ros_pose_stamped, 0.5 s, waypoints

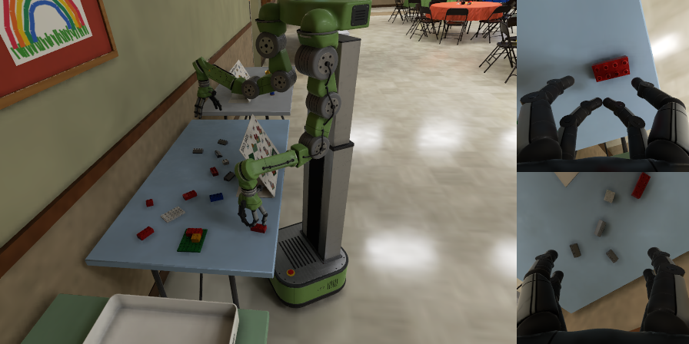R 360 -487 1043, 0 0 -100, 90 43 0, 126, tips 18 -74 147, 18 74 147, -18 74 147, -18 -74 147. L 379 239 820, 1 0 -100, -56 83 -1, 83, tips 18 49 147, 18 -49 147, -18 -8 146, -18 8 147. Base. Camera 649 1161 1680, -27 -80 -54, -93 36 -6
right_pose: {position: {x: 0.3596, y: -0.4867, z: 1.0428}, orientation: {x: -0.532, y: -0.847, z: -0.001, w: 0.000}}
right_gripper: {position: 0.1261}
right_thumb: {thumb_x: 0.0184, thumb_y: -0.0738, thumb_z: 0.1467}
right_index: {index_x: 0.0184, index_y: 0.0737, index_z: 0.1467}
right_middle: {middle_x: -0.0184, middle_y: 0.0737, middle_z: 0.1467}
right_ring: {ring_x: -0.0184, ring_y: -0.0737, ring_z: 0.1467}
left_pose: {position: {x: 0.3790, y: 0.2394, z: 0.8201}, orientation: {x: -0.294, y: 0.956, z: -0.002, w: 0.002}}
left_gripper: {position: 0.0825}
left_thumb: {thumb_x: 0.0184, thumb_y: 0.0491, thumb_z: 0.1467}
left_index: {index_x: 0.0184, index_y: -0.0494, index_z: 0.1468}
left_middle: {middle_x: -0.0184, middle_y: -0.0078, middle_z: 0.1464}
left_ring: {ring_x: -0.0184, ring_y: 0.0080, ring_z: 0.1465}
base: {forward: 0.0000, left: 0.0000, turn_left: 0.000}

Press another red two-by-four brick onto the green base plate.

right_pose: {position: {x: 0.3598, y: -0.4866, z: 1.0428}, orientation: {x: -0.532, y: -0.847, z: -0.001, w: 0.000}}
right_middle: {middle_x: -0.0184, middle_y: 0.0736, middle_z: 0.1467}
right_ring: {ring_x: -0.0184, ring_y: -0.0736, ring_z: 0.1467}
left_pose: {position: {x: 0.3624, y: 0.2500, z: 0.8059}, orientation: {x: -0.425, y: 0.905, z: -0.003, w: 0.002}}
left_gripper: {position: 0.0826}
left_index: {index_x: 0.0184, index_y: -0.0493, index_z: 0.1469}
left_middle: {middle_x: -0.0184, middle_y: -0.0078, middle_z: 0.1463}
left_ring: {ring_x: -0.0184, ring_y: 0.0076, ring_z: 0.1463}
base: {forward: 0.0001, left: 0.0000, turn_left: 0.000}
